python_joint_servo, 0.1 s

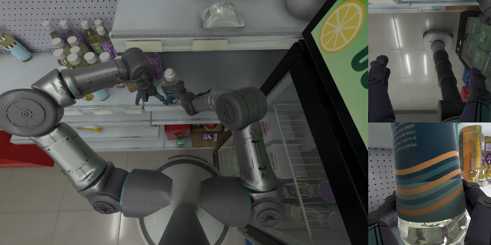R joints 128 -16 27 98 -9 39 -98, 434 92 138, 72 60 -34, -64 77 0, 57, tips 0 -34 96, 8 34 97, -8 34 97. L joints 146 34 52 108 133 79 -36, 298 135 220, 0 0 -100, 0 -100 0, 83, tips 0 50 96, 8 -49 97, -8 -49 97. Torso joints 520. Camera 39 5 684, 38 3 -92, 8 -100 0
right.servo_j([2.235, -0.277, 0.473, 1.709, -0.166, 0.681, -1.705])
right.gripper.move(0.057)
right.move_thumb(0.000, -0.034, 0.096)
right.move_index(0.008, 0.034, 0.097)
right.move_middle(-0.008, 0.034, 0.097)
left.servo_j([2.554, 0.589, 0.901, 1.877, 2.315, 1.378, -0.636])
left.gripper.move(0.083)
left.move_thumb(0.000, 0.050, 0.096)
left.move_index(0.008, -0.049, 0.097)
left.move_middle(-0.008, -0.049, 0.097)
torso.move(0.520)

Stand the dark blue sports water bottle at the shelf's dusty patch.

right.servo_j([2.240, -0.276, 0.474, 1.714, -0.165, 0.682, -1.705])
right.gripper.move(0.042)
right.move_thumb(0.000, -0.003, 0.088)
right.move_index(0.008, 0.007, 0.092)
right.move_middle(-0.008, 0.008, 0.093)
left.servo_j([2.555, 0.590, 0.902, 1.880, 2.315, 1.377, -0.634])
